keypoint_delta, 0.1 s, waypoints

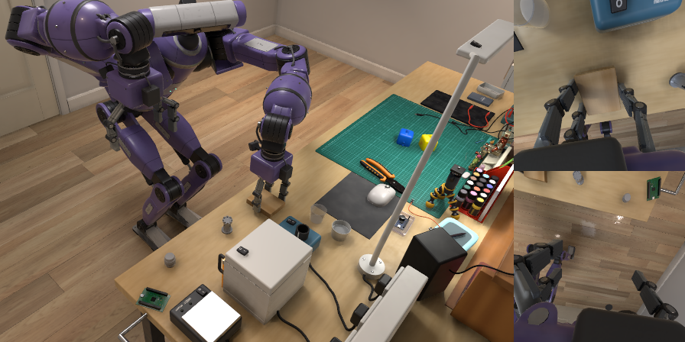R -217 586 798, 0 100 0, -65 0 -76, 128. L 100 834 876, 0 100 0, -65 0 -76, 69. Camera 856, 6 64 77, 100 -9 0

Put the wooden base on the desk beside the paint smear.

R500500500 L501501500489500489508500512
